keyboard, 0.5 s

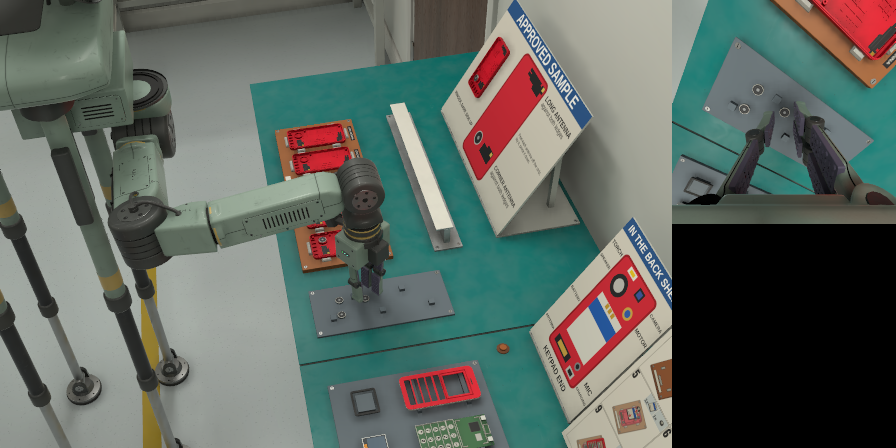R -9 1162 1030, 0 100 1, 71 0 71, 24. Base. Camera 1203, -4 70 72, 100 5 0

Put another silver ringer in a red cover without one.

> f4
